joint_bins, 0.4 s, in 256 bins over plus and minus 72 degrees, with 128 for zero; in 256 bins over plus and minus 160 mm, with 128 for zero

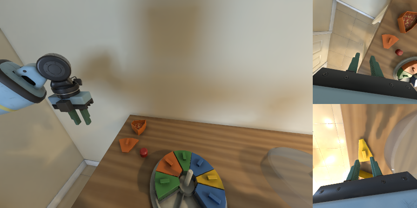R joints 110 117 -89 128 -89 88 -89, 236 -530 68, 0 0 -100, 98 19 1, 31. L joints 118 63 -73 107 99 -109 54, 449 350 199, 0 0 -100, 15 -99 0, 31. Torso joints 441. Base. Camera 183 14 476, 84 13 -53, 15 -99 0

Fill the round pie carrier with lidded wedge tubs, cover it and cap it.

123 127 119 129 121 116 131 71 128 128 128 128 128 128 128 71 128 128 128 128
